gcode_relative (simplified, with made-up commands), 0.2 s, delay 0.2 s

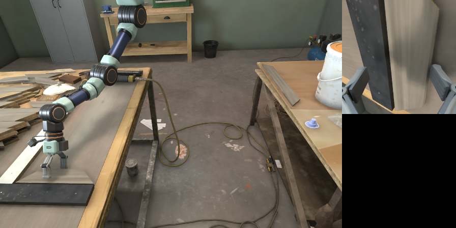R 671 -227 135, 51 0 -86, -86 0 -51, 96. Base. Camera 1219 288 779, -82 -8 -56, -6 100 -6

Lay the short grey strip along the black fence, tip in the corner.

G4 P0
